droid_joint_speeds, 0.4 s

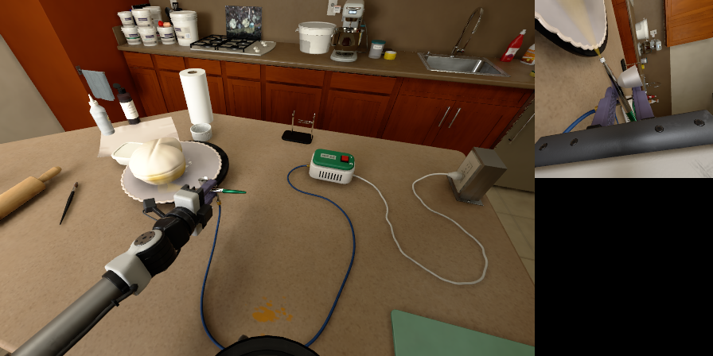R joints -109 87 103 136 -9 -11 20, 694 148 1043, 94 -29 -18, 17 -6 98, 25. Torso joints 679. Base. Head 0 42. Camera 254 0 1477, 74 0 -67, 0 -100 0

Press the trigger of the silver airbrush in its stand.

[0.28, 0.19, -0.18, -0.01, -0.38, -0.01, -0.01, 0.81, -0.007, 0.000, 0.000, 0.000, 0.00, 0.00]
